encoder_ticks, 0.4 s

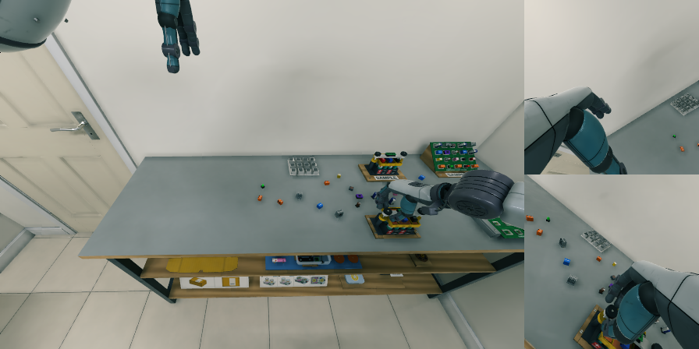R joints 49 91 -51 124 54 -39 40, 554 -443 109, 1 -1 -100, 99 17 0, 32, tips 21 32 153, 34 84 155, 9 84 154. L joints 110 42 -50 113 69 -111 57, 655 159 553, 0 0 -100, -100 0 0, 119, tips 21 14 152, 30 -130 154, 6 -130 154. Torso joints 497. Base. Camera 187 -2 648, 72 -1 -70, -2 -100 0
2611,3085,1470,3455,2660,1599,2499,32,21,32,153,34,84,155,9,84,154,3304,2528,1478,3335,2832,783,2699,119,21,14,152,30,-130,154,6,-130,154,497,0,0,2048

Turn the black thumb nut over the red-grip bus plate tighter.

2607,3084,1484,3403,2907,1656,2130,32,21,31,153,33,84,155,9,84,154,3305,2528,1478,3335,2832,783,2699,119,21,14,152,30,-130,154,6,-130,154,497,0,0,2048
